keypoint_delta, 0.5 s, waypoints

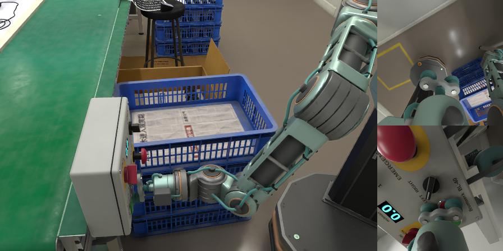R -124 535 408, -100 1 -10, 3 96 -27, 40. L 357 356 297, 0 100 0, -82 0 58, 40. Camera 1296, 2 65 76, 100 -3 0

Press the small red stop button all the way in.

R549502517499499501499499501 L497501500501500500501500500
